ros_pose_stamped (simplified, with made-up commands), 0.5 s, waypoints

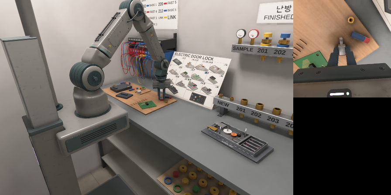R 539 44 29, 0 0 -100, 78 -62 0, 18. Base. Camera -220 -750 511, 57 72 -40, 77 -64 -5
pose: {position: {x: 0.5391, y: 0.0441, z: 0.0294}, orientation: {x: -0.901, y: -0.434, z: 0.002, w: 0.001}}
gripper: {position: 0.0181}
base: {forward: 0.0000, left: 0.0000, turn_left: 0.000}

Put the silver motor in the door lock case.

pose: {position: {x: 0.5299, y: -0.0318, z: 0.0742}, orientation: {x: -0.883, y: -0.469, z: 0.001, w: 0.000}}
gripper: {position: 0.0135}
base: {forward: -0.0001, left: 0.0000, turn_left: 0.000}
